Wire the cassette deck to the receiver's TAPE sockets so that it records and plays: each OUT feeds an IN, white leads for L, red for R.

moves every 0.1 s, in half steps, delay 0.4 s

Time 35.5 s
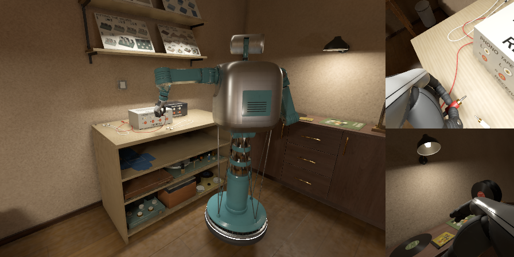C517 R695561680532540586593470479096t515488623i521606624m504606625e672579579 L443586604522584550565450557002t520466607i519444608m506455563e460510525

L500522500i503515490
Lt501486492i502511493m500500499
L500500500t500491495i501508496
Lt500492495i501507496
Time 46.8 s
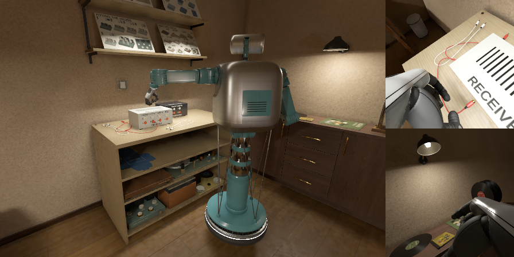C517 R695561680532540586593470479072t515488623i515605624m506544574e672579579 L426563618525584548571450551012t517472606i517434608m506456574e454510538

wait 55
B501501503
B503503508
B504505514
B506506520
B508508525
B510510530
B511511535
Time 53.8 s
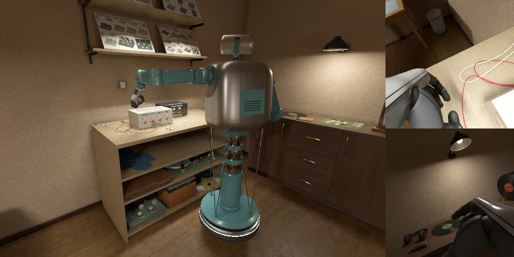C517 R653561708512540591595470501072t515488623i515605624m506544574e653579605 L405563588513584553557450565012t517472606i517434608m506456574e450510516

B521524571
B521524574
B522525577
B523526579
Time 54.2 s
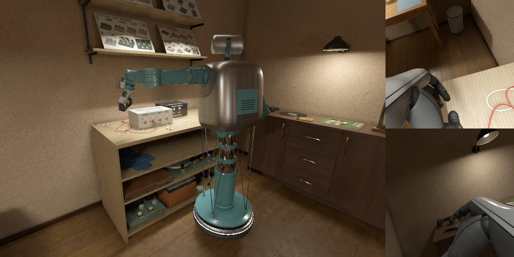C517 R607561726492540591593470521072t515488623i515605624m506544574e626579627 L391563554501584554542450576012t517472606i517434608m506456574e451510491

B524527580
B524528581
B524528582
B524528583
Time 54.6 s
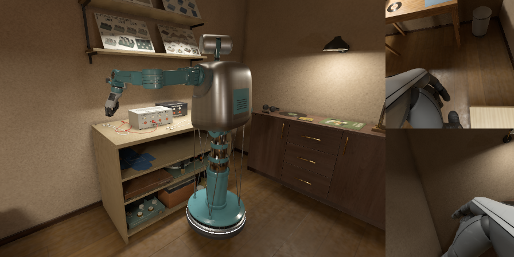C517 R562561734474540588587470540072t515488623i515605624m506544574e605579639 L385563521490584553526450583012t517472606i517434608m506456574e456510474

B524528583
B524528582
B524527582
B524527582
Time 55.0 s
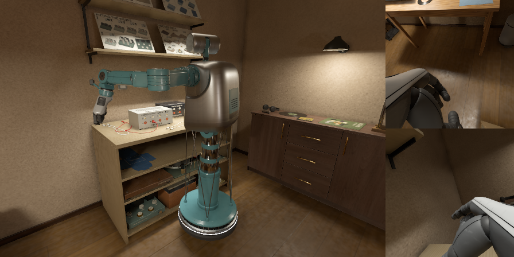C517 R497561728450540577572470563072t515488623i515605624m506544574e561579650 L388563474476584548501450587012t517472606i517434608m506456574e471510446

B524527580
B523526578
B522526576
B522525574
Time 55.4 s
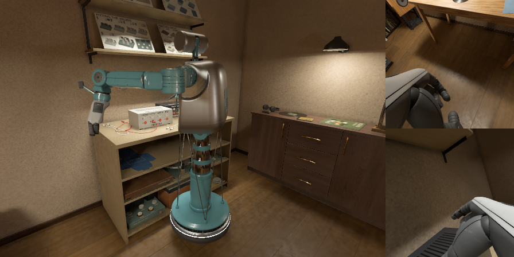C517 R443561707432540561553470579072t515488623i515605624m506544574e524579648 L403563434464584541479450584012t517472606i517434608m506456574e490510429

B521524572
B520523569
B519521565
B519520561
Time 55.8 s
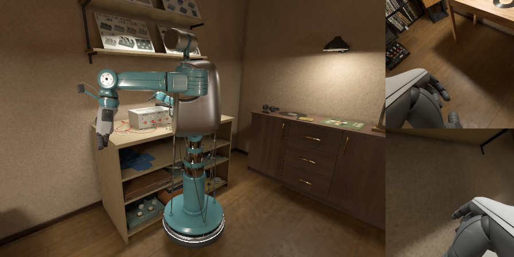C517 R398561676419540543533470590072t515488623i515605624m506544574e492579638 L425563400455584531459450576012t517472606i517434608m506456574e511510417

B518519558
B516518554
B515516549
B513514545
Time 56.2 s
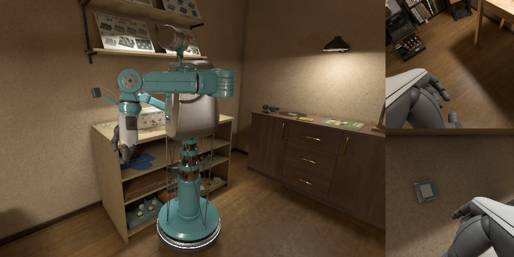C517 R366561640412540525513470594072t515488623i515605624m506544574e466579623 L451563377450584521444450566012t517472606i517434608m506456574e531510411

B512513540
B511512535
B510510530
B508508525
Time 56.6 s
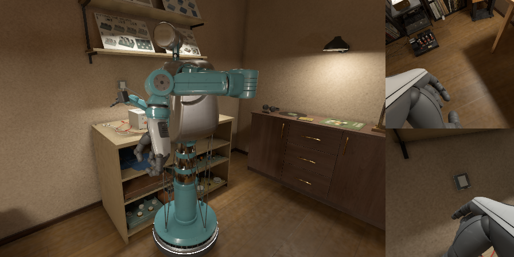C517 R349561612409540512499470595072t515488623i515605624m506544574e453579612 L471563364447584513435450557012t517472606i517434608m506456574e543510409

B506506520
B504504514
B502503509
hold
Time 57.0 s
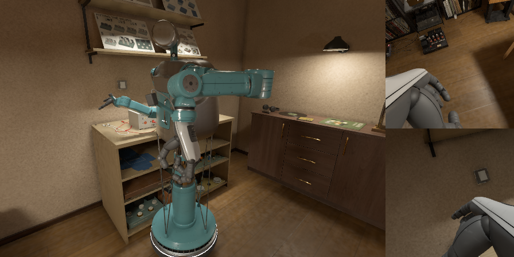C517 R338561586408540500487470594072t515488623i515605624m506544574e440579599 L490563355446584506428450549012t517472606i517434608m506456574e556510409

hold
hold
hold
hold
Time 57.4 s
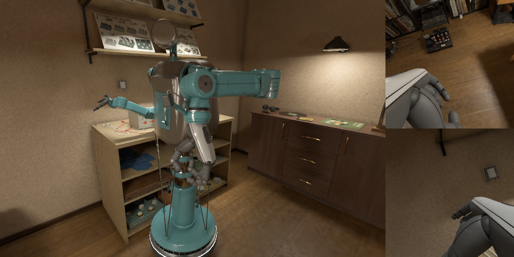C517 R335561578408540497483470594072t515488623i515605624m506544574e438579595 L496563353446584504426450546012t517472606i517434608m506456574e559510410

hold
hold
hold
hold
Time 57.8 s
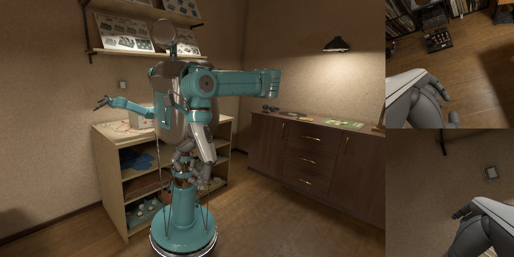C517 R336561578408540497483470594072t515488623i515605624m506544574e438579596 L496563353446584504426450546012t517472606i517434608m506456574e559510410

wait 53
R500498502
R494490510502504502500
R485472527504510504500e483504487
R476450551506518506500e471506479
R472432579508528508500e459506470
R477418603508536510500e448504464
R488412626506544508500e436500455
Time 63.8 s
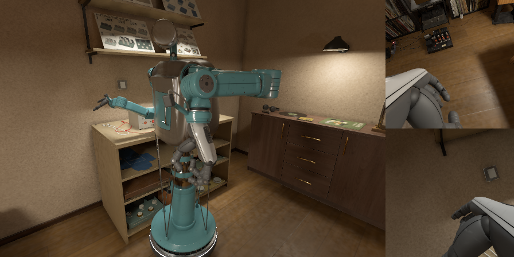C517 R335559580408539499486469594072t515488623i515605624m506544574e436579595 L496563353446584504426450546012t517472606i517434608m506456574e559510410

R505418644502552502500e426494449
R525434655494556498500e421488444
R547458658484556491500e419480442
R563490651475554485500e419472440
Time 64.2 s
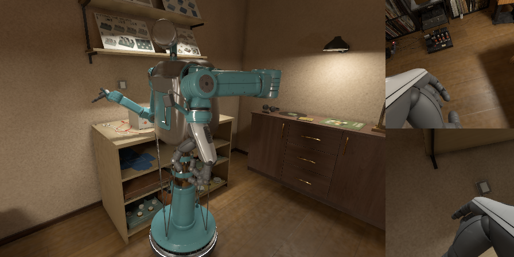C517 R330546596407533517504464593072t515488623i515605624m506544574e429579590 L496563353446584504426450546012t517472606i517434608m506456574e559510410

R574522634467548480500e423464442
R577554608461540478500e429460445
R572576579455532476500e436458449
R564588551455524476500e442456455
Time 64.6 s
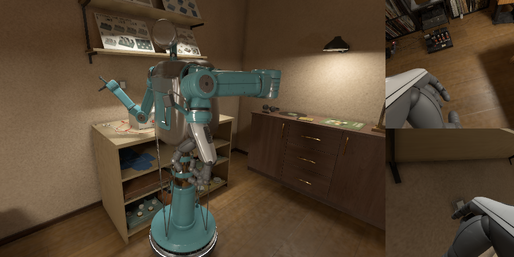C517 R335532629421537549538468587072t515488623i515605624m506544574e413577579 L496563353446584504426450546012t517472606i517434608m506456574e559511410

R551590526457516480500e452460460
R538582508463510484500e463464468
R524564497470504489500e473470477
R514542495480502491500e483480485
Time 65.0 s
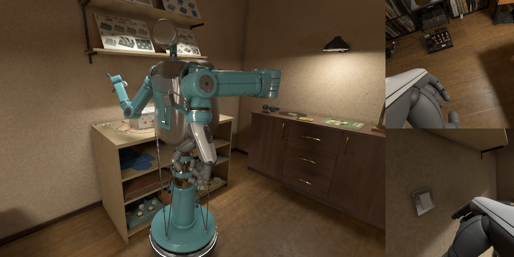C517 R353545654447566553560485579072t515488623i515605624m506544574e395567565 L496563353446584504426450546012t517472606i517434608m506456574e559510410

R506522496488502495500e490490494
R502506498496500498500e496496500
R502500500
hold
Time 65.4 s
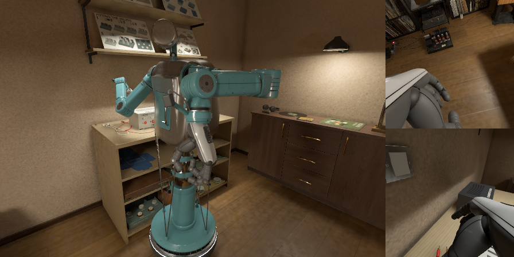C517 R360560655456581539563498577072t515488623i515605624m506544574e390562560 L496563353446584504426450546012t517472606i517434608m506456574e559510410

hold
R500516500t500501501i500494502
R500530502500502500500t500507502i500487502
R500536502t500512501i500484498
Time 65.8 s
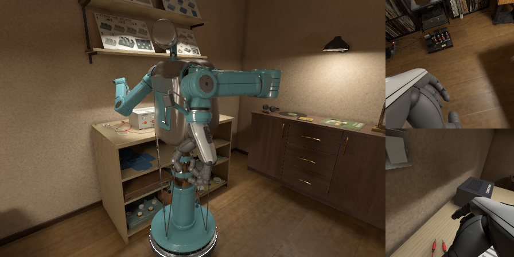C517 R361563655458584535563500577072t515488623i515605624m506544574e388560560 L496563353446584504426450546012t517472606i517434608m506456574e559510410

R500532500t500513501i500488496
R500520500t500510500i500491490
Ri500490484
Rt500502498i501489487
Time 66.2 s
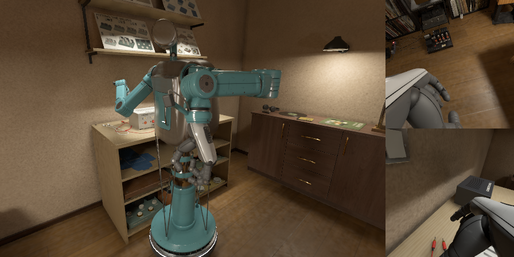C517 R361567655458584535564500577064t515491624i515596626m506544574e390562559 L496563353446584504426450546012t517472606i517434608m506456574e559510410

R500500500t500505494i501490492
Rt500510486i501490498
Rt501511483i501494499
Rt501510487i501495500
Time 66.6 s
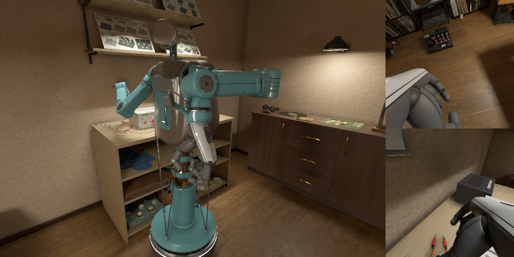C517 R361571655458584535564500577044t515503625i515580612m506544574e391563558 L496563353446584504426450546012t517472606i517434608m506456574e559510410

Rt501509493i500497500
Rt501509498
Rt500502499i500497499
Rt500503498i501493497m500500498
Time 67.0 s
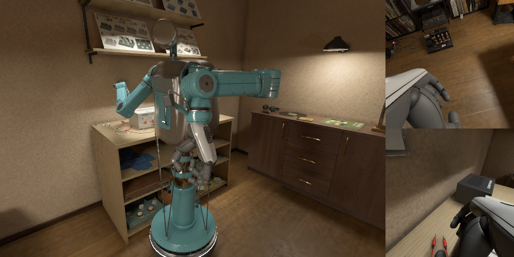C517 R361571655458584535564500577027t516515610i517570608m506544574e391563558 L496563353446584504426450546012t517472606i517434608m506456574e559510410

Rt500500499i500499500m500499500
Rt501504500i500501501m500500501
R498506502
R492520508t500504500i500497499m500500499
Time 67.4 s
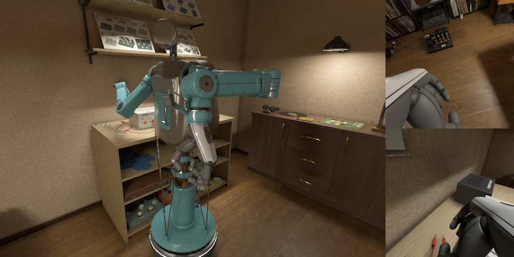C517 R361571655458584535564500577018t517522607i517567607m506544574e391563558 L496563353446584504426450546012t517472606i517434608m506456574e559510410

R483538513t500501500i500501500m500500499
R475552519t500501500m500499500
R473560521m500500501
R471562523
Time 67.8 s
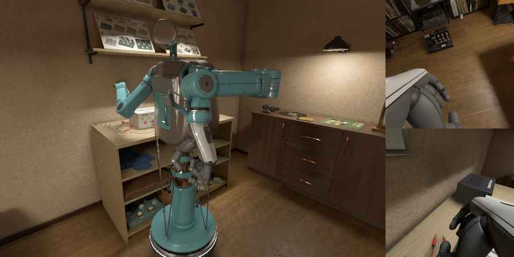C517 R360573656458584535564500577014t517526606i518566608m506544574e392564559 L496563353446584504426450546012t517472606i517434608m506456574e559510410

R471562523
R471562523
R473564523
R473562523
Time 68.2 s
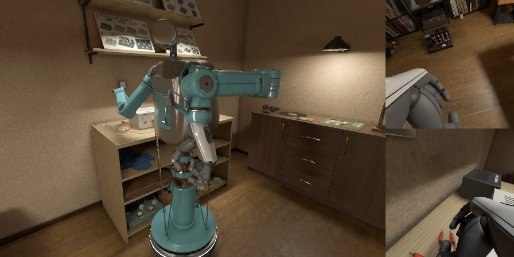C517 R355585660459584535564500577013t517527606i518567608m506543574e393566562 L496563353446584504426450546012t517472606i517434608m506456574e559510410

R471562523
R473560521500500502500
R477556519
R483542513
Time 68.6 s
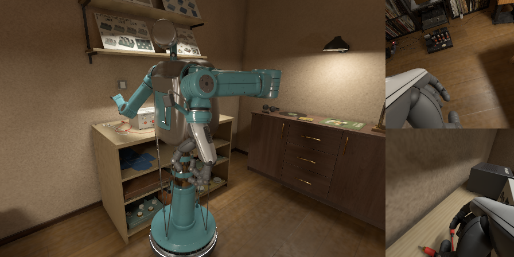C517 R350597664459584535564500577013t517527606i518567608m506543574e394566567 L496563353446584504426450546012t517472606i517434608m506456574e559510410

R492530506
R498524502500500500500
R500524500
R500520500
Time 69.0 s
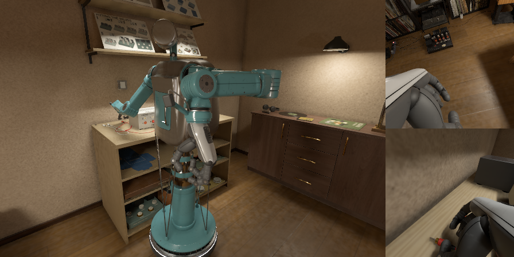C517 R344609669458584535564500577013t517527606i518567608m506543574e394566575 L496563353446584504426450546012t517472606i517434608m506456574e559510410

R500516500
hold
hold
Rt500501500i500498500
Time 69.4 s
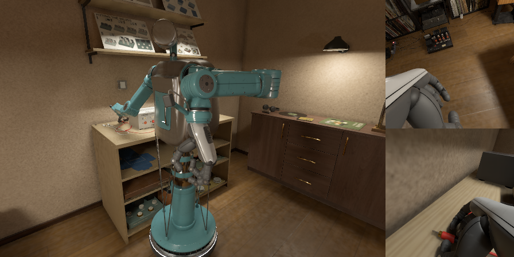C517 R343615669458584535565500576013t517527606i518567608m506543574e395566578 L496563353446584504426450546012t517472606i517434608m506456574e559510410

Rt500505500i500495500
R498502500
Ri500495500
Ri500495500
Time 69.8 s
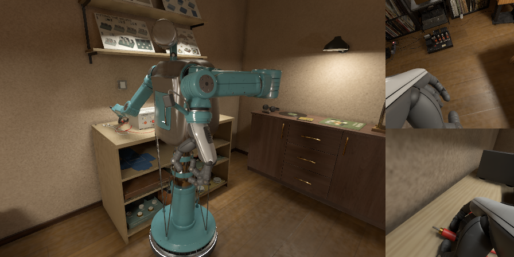C517 R343616669458584535564500576013t517527606i518567608m506543574e395566578 L496563353446584504426450546012t517472606i517434608m506456574e559510410

hold
Rt500502500i500495500
Rt500503500i500495500
Rt500502500i501495500
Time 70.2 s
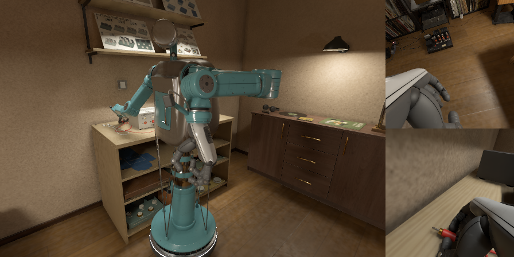C517 R343616669458584535564500576006t517532606i518561608m506543574e395566578 L496563353446584504426450546012t517472606i517434608m506456574e559510410

Rt501503498i501496498m500500499
R500504500t501509495i502491494m500500497
Rt502515491i503487490
Rt501513493i502488492m500500497
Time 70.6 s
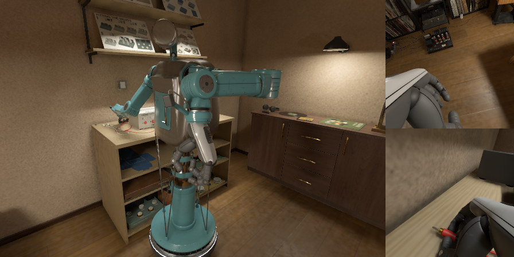C517 R343616669458584535564500576003t517533607i518558608m506543574e395566578 L496563353446584504426450546012t517472606i517434608m506456574e559510410

Ri502489494m500500497
R500496500t500507497i501493497m500500497
R500484500t500504499i498495498m500500497
R500470500t501504498m500500497
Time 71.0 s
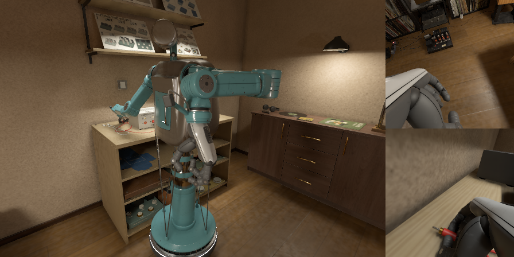C517 R343616669458584535564500577000t518535605i519556607m506543572e395566578 L496563353446584504426450546012t517472606i517434608m506456574e559510410

R498462500m500500497
R496458494i501494496m500500497
R493454482
R488446465m500501498
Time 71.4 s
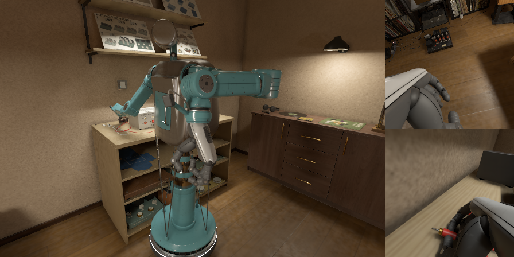C517 R343613669458584535564500577001t517535606i518557608m506543567e395566577 L496563353446584504426450546012t517472606i517434608m506456574e559510410

R480434449
R477426437t501505497i501493496m500501498
R479420431t501507497i502492496
R485418429t501508496i502490495
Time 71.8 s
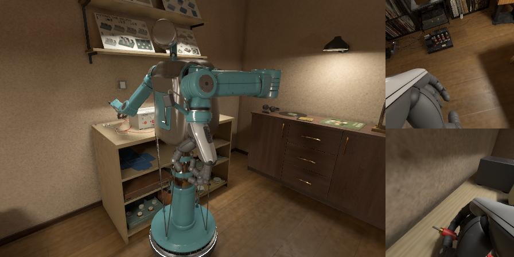C517 R342605666458584535564500577001t518535606i518557607m506544565e393565574 L496563353446584504426450546012t517472606i517434608m506456574e559510410

R493416430t501510495i502489493
R501416432t501511494i502488492
R509420434t502513493i503487491
R513428441i503487492
